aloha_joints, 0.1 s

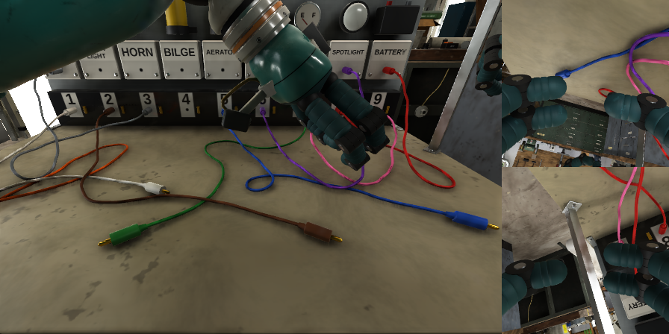R joints 124 104 -118 133 43 -46 10, 512 -344 133, 68 0 -73, 26 93 24, 25, tips 0 -22 130, 12 21 131, -12 20 131. L joints 74 31 -47 106 74 -70 -92, 429 -113 82, -4 -67 -74, 97 15 -19, 26, tips 0 22 130, 12 -21 130, -12 -21 130. Torso joints 415. Base. Head 0 29. Camera 191 0 192, 88 0 -48, 0 -100 0
[1.294, 0.540, -0.818, 1.847, 1.292, -1.222, -1.599, 0.20, 0.000, 0.022, 0.130, 0.012, -0.021, 0.130, -0.012, -0.021, 0.130, 2.172, 1.809, -2.066, 2.325, 0.750, -0.806, 0.169, 0.20, 0.000, -0.022, 0.130, 0.012, 0.021, 0.131, -0.012, 0.020, 0.131, 0.415, 0.000, 0.000, 0.000, -0.001, 0.499]

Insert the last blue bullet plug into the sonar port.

[1.362, 0.431, -0.855, 1.693, 1.373, -1.227, -1.781, 0.20, 0.000, 0.022, 0.130, 0.012, -0.022, 0.130, -0.012, -0.021, 0.130, 2.172, 1.809, -2.067, 2.326, 0.749, -0.805, 0.169, 0.20, 0.000, -0.022, 0.130, 0.012, 0.021, 0.131, -0.012, 0.020, 0.131, 0.415, 0.000, 0.000, 0.000, -0.001, 0.499]
